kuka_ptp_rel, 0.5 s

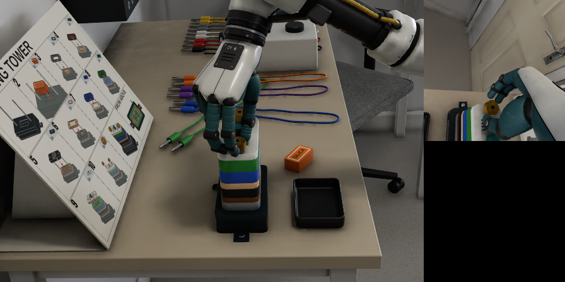R joints 40 14 83 43 -99 -45, 574 -245 1002, -1 0 -100, 59 81 -1, 27, tips 15 27 124, 24 69 125, 5 69 125, -10 41 57, -22 41 52. Torso joints 424. Base. Camera 599 523 1441, 1 -87 -50, -100 3 -8

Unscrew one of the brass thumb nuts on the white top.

PTP_REL {A1 -6.90, A2 -15.04, A3 7.69, A4 -47.88, A5 8.40, A6 48.45}
GRIP(32.2)
SET_thumb({thumb_x 0.2, thumb_y -3.2, thumb_z 0.3})
SET_index({index_x -0.1, index_y 1.4, index_z 1.1})
SET_middle({middle_x 0.5, middle_y 1.1, middle_z 0.5})
SET_ring({ring_x 0.5, ring_y -1.5, ring_z 4.5})
SET_little({little_x 0.1, little_y -1.8, little_z 4.7})
